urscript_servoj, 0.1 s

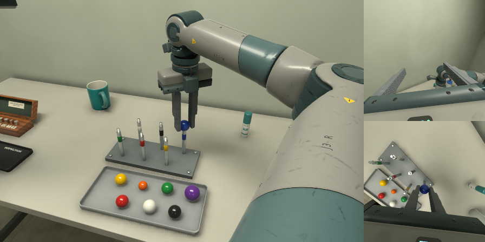R joints 90 23 -83 85 -91 97 -156, 668 -99 125, 0 0 -100, 62 -79 0, 30. L joints 64 28 -17 133 -129 84 47, 617 110 471, 79 -61 -10, -56 -77 29, 128. Torso joints 677. Camera 120 -242 529, 79 22 -57, 27 -96 1
servoj([1.5720, 0.4022, -1.4502, 1.4810, -1.5823, 1.6941, -2.7273]) # right
rq_move(194) # right
servoj([1.1234, 0.4892, -0.2930, 2.3274, -2.2445, 1.4627, 0.8161]) # left
rq_move(0) # left
set_torso([0.677])

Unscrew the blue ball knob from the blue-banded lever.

servoj([1.5738, 0.4021, -1.4488, 1.4826, -1.5870, 1.6931, -2.6040]) # right
rq_move(164) # right
servoj([1.1225, 0.4891, -0.2933, 2.3279, -2.2450, 1.4623, 0.8159]) # left
